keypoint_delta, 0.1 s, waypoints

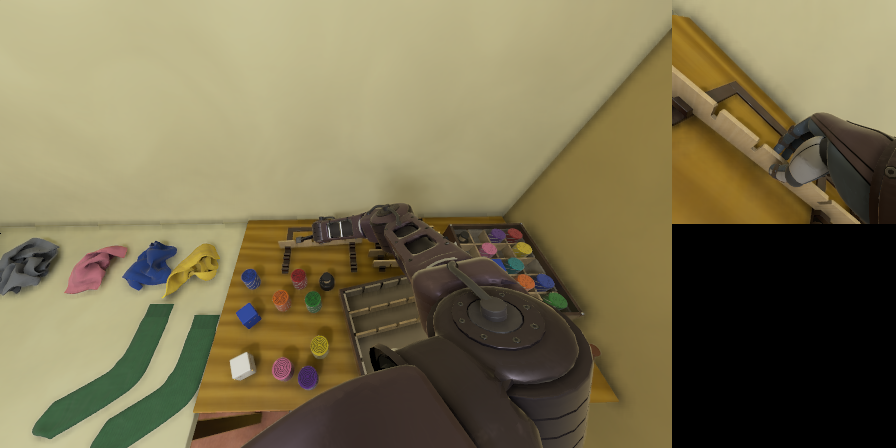R -59 717 500, 0 100 0, -8 0 100, 13, tips 13 27 105, 20 52 105, 5 52 105, -8 34 55, -18 33 50. Base. Camera 1587, 0 78 63, 100 0 0

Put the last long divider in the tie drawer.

R501506500498500512500499489t500506500i500494500m500494500r500499500l501500501 B500500500
